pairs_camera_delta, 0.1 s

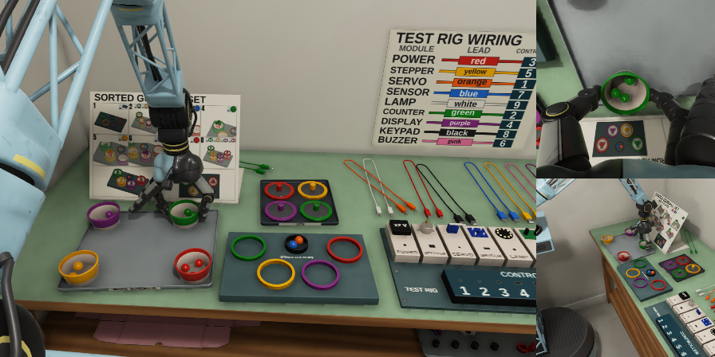R -216 80 1039, -1 84 55, -99 -9 11, 70, tips 0 -49 176, 30 122 159, 0 45 178, -30 122 159. Camera 679, 1 -84 -54

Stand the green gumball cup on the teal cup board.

position x=+13 y=-12 z=-19 rotation rx=+0.0 ry=+0.6 rz=+0.4 grip=-16 thumb thumb_x=+0 thumb_y=+10 thumb_z=-1 index index_x=+0 index_y=-9 index_z=+7 middle middle_x=+0 middle_y=-16 middle_z=-2 ring ring_x=+0 ring_y=-8 ring_z=+6
